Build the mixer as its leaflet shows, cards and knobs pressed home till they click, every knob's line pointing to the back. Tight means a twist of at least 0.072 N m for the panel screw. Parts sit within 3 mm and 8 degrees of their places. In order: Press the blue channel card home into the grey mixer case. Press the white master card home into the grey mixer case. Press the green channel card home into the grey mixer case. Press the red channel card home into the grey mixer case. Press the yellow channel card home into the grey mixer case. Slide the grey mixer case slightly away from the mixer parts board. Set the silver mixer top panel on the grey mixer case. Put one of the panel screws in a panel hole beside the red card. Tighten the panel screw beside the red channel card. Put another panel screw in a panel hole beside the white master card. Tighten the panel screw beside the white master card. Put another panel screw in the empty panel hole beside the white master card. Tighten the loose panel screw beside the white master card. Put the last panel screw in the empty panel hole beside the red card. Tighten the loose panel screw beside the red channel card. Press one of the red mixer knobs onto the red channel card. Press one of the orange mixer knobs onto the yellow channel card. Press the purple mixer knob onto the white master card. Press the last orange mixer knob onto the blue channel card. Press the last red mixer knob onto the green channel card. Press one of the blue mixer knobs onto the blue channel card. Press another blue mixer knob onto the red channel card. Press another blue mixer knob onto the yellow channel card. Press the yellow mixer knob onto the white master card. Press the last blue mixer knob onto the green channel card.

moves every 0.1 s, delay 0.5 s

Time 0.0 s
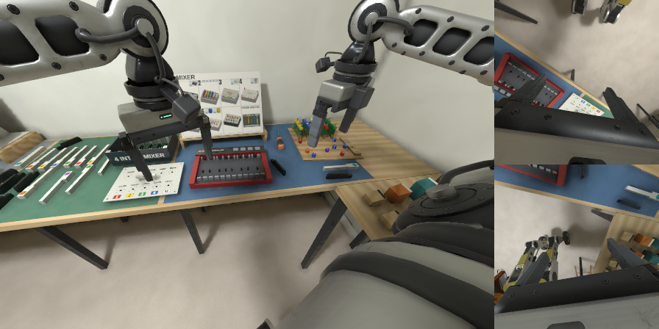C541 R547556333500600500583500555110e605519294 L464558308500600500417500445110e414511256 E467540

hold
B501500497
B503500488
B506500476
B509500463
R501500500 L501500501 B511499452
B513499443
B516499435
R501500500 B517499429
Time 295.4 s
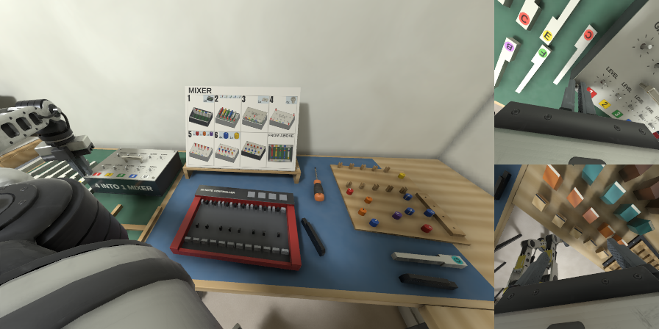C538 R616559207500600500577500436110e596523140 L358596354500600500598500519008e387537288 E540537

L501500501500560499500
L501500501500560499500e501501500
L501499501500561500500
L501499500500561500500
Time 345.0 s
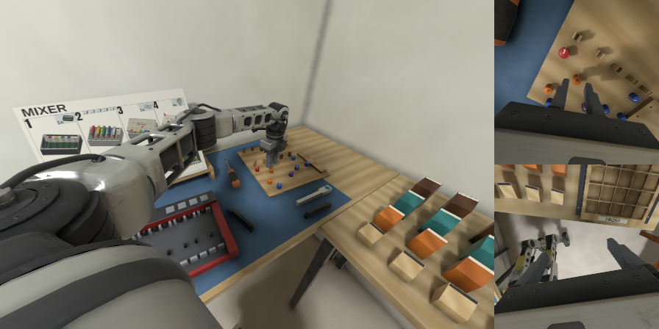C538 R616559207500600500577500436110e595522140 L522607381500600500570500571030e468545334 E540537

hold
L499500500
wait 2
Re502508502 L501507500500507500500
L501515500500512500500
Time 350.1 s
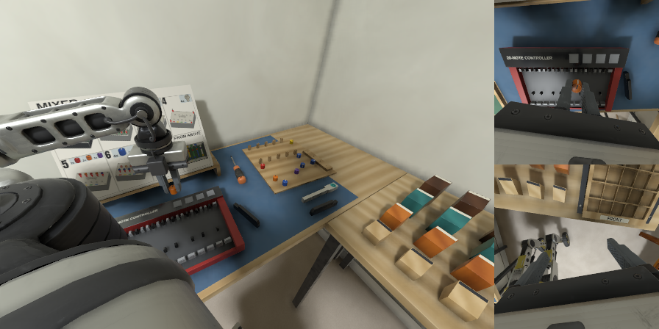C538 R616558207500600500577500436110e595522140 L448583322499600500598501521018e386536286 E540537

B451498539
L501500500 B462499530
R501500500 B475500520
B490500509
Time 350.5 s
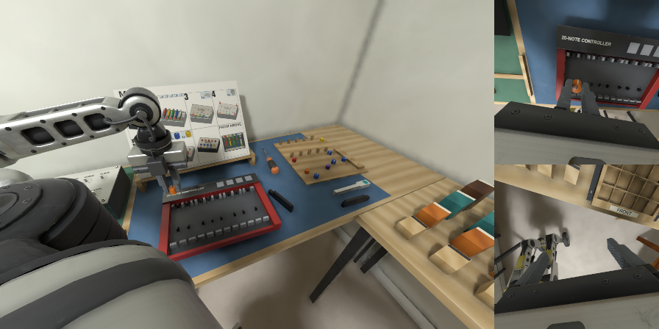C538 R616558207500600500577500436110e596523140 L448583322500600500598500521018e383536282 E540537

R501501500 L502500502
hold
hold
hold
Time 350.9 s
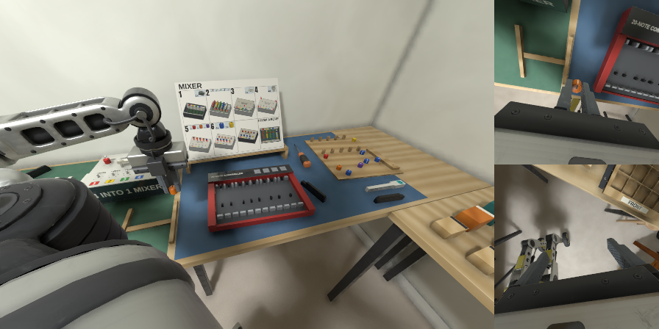C537 R616558207500600500577500436110e597523141 L448583322500600500598500521018e387536286 E540537

hold
hold
L490500508
L478500519
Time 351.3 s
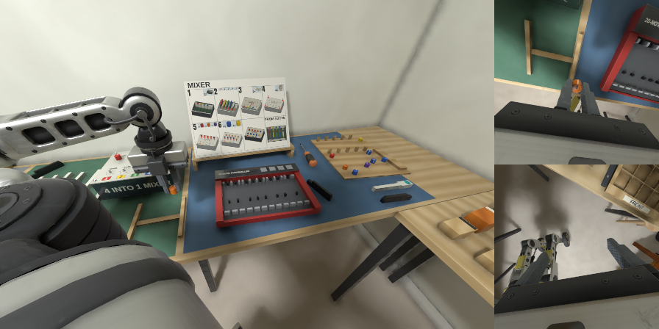C538 R616558206500600500577500436110e595522140 L448583322500600500598500521018e386536286 E540537

L465500530
L456500538e496501491
L450501543e499502497
L447501545e501501503
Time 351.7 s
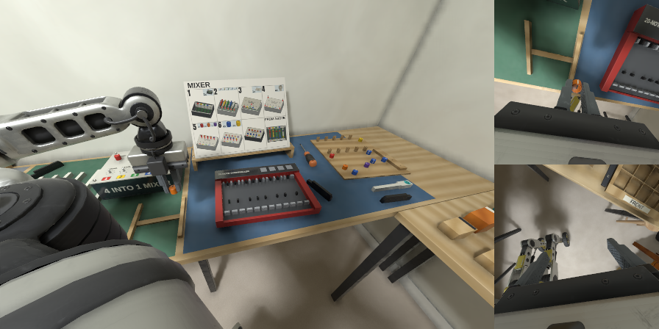C538 R616558206500600500577500436110e596522140 L448583322500600500598500521018e386536286 E540537

L447501545e503499510
L447500545e506499517
L448500545e508499522
L448500545e512498527
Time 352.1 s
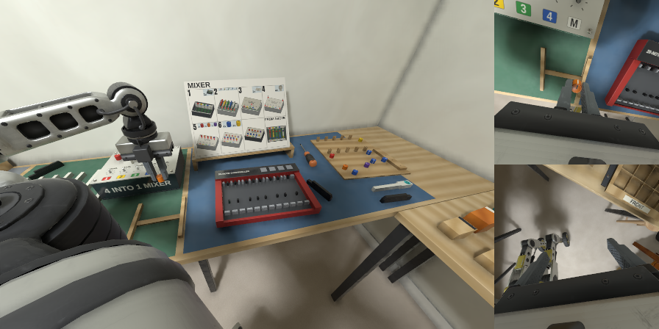C538 R616558207500600500577500436110e596522140 L432583336500600500598500521018e385536282 E540537

L451501543e514500531
L455501540
L465500531
L476500522
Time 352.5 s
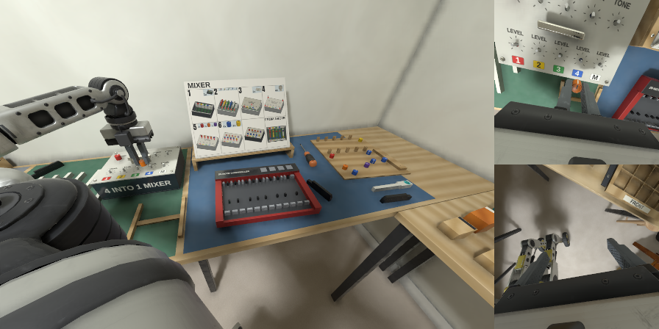C538 R616558207500600500577500436110e596522140 L407583357500600499598500521018e387536289 E540537

L488500512
hold
hold
hold
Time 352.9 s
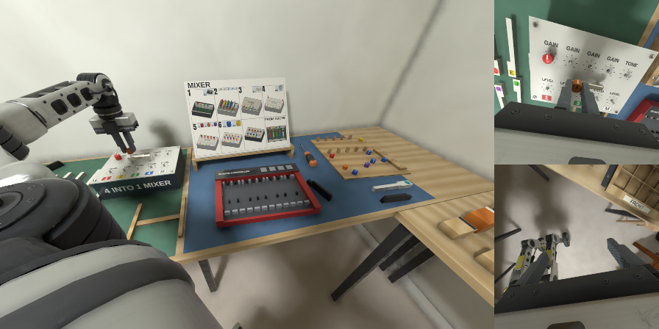C538 R616558206500600500577500436110e596522140 L388583373501600499598500521018e394535302 E540537

L500500500
hold
hold
L501500501
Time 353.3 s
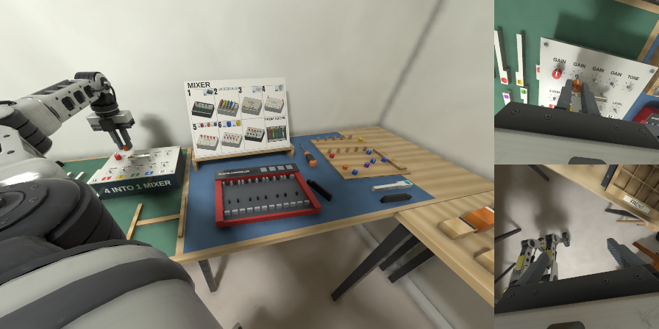C538 R616558207500600500577500436110e596522140 L385584376500600500598500521018e396535305 E540537

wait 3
L500509500
L500517500
L500518500500499500500
L500515500
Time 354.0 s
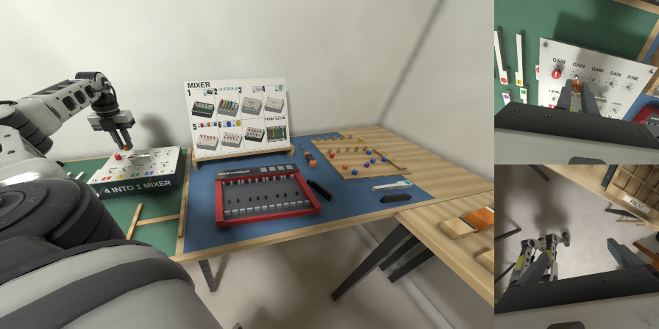C538 R616558207500600500577500436110e596522140 L385584376500600500598500521018e397535306 E540537

L500514500
L500514500
L500514500
L500515500
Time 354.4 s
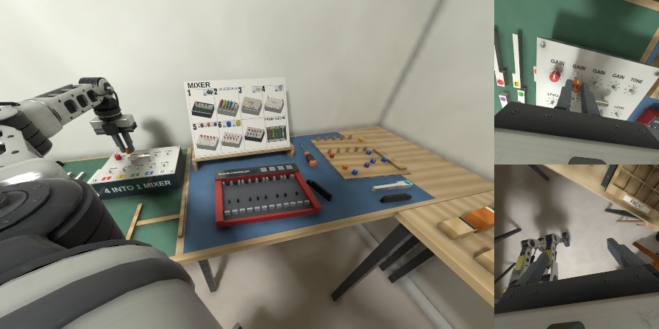C538 R616558207500600500577500436110e596522140 L385589376500600500598500522018e396535305 E540537

hold
L499515500
hold
hold
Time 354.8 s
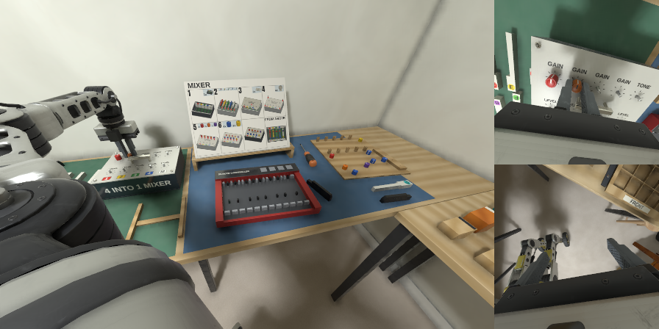C537 R616558207500600500577500436110e595523141 L385593377500600501597500522018e396536306 E540537

L499505500
L499499500
L500498500
L500497500500500500511
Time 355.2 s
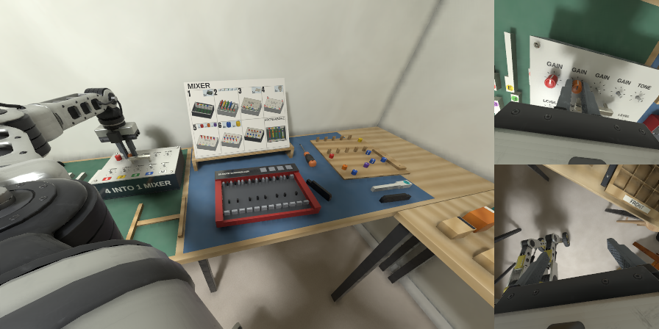C537 R616558207500600500577500436110e595523141 L385594377500600501597500522018e396536306 E540537

hold
hold
hold
L500498500
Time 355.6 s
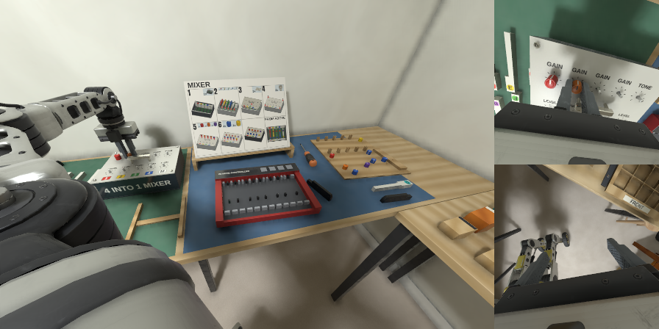C538 R616558206500600500577500436110e596522140 L385593376500600500598500522018e396535305 E540537

L501487500
L504478498500501500503
L520481489500505500500
L538490479500509500500e484500477
L550497471500512500500e484501475
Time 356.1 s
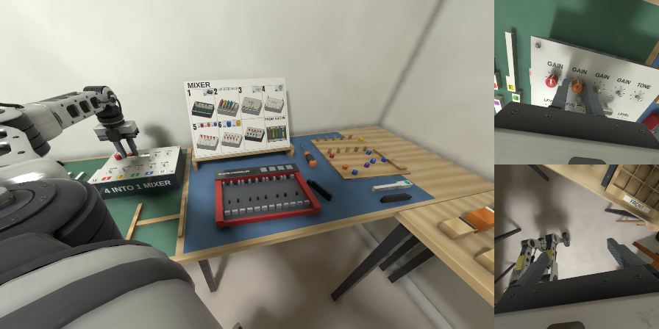C538 R616558206500600500577500436110e596522140 L385593376500600500598500522029e396535305 E540537

L557500467500514500500e487502477
L560501465499515500500e491501483
L561500465499515499500e495501490
L561501466499514499500e498500496
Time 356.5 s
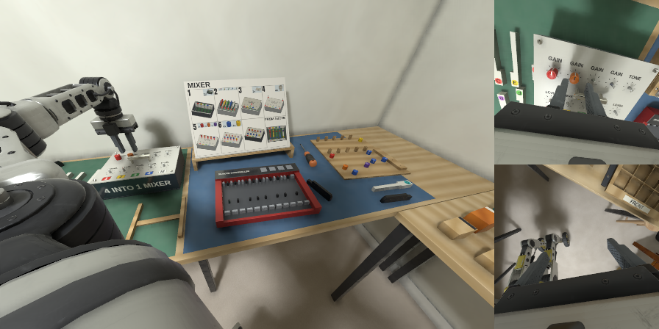C538 R616558206500600500577500436110e596522140 L391586373500600500598500517032e393535300 E540537

L561501467499514499500e502500504
L564501472499516499500e507501515
L566501480499517499500
L568501490499517499500
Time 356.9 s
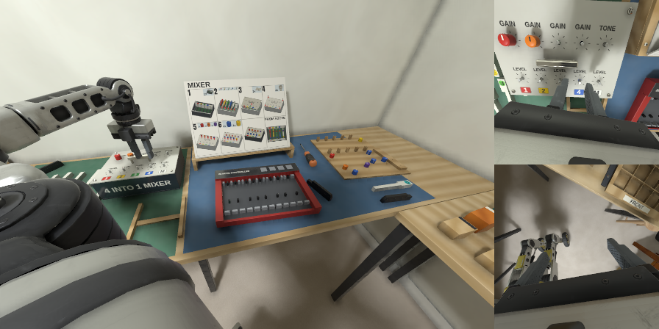C538 R616558207500600500577500436110e596523140 L411585362499600501600501500032e389535293 E540537

L569501500499517500500
L568501511500517500500
L565500521500517499500
L561500525500516499500
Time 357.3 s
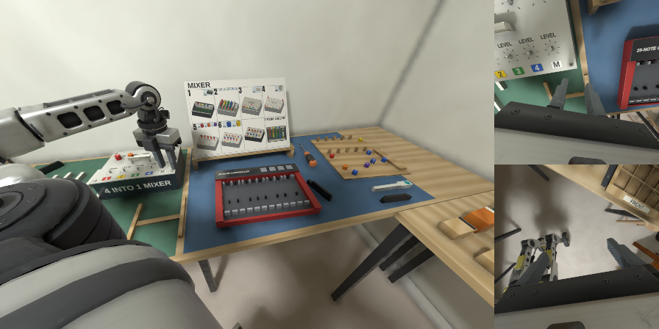C538 R616558207500600500577500436110e596522140 L437585348499600501598501478032e390535295 E540537

L558500525500515499500
L547500521500513500500e543499526
L532500515500509500500
L517500509
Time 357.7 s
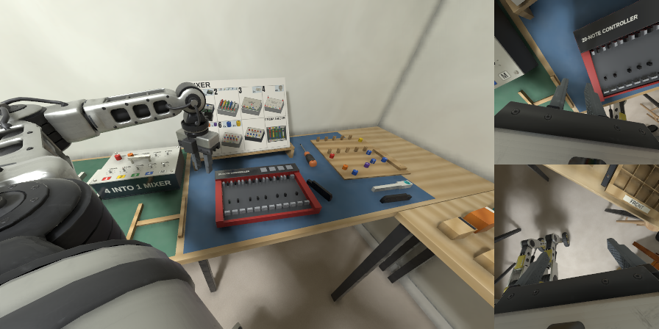C538 R616558207500600500577500436110e596522140 L470585349499600500587501451032e409536318 E540537

L506500504501501499500
hold
L499500500
L499500500500500500500
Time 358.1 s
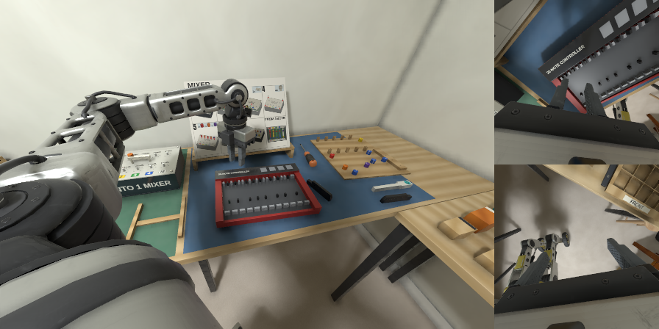C538 R616558206500600500577500436110e595522140 L492585358499600499575500434032e428536330 E540537

B505500495
L500500500 B514500483
B527499468
R502501500 L503501501 B538498454
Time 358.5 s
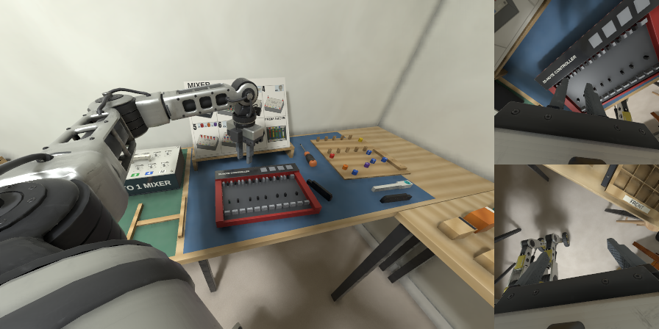C538 R616558207500600500577500436110e596522140 L495585360500600500574500433032e429536330 E540537

B548498443
L502501500 B555497434
R500500500 B560496429
B561496427
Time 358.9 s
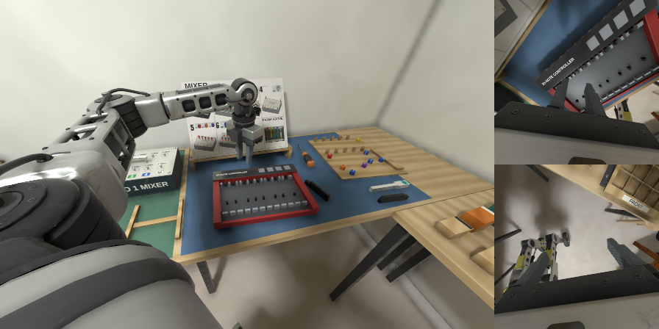C537 R616558207500600500577500436110e596523140 L495585360500600500574500433032e430537331 E540537

R500501499 L501499500500501500500 B559496428
B555496433
B548497442
L499500499 B539498453
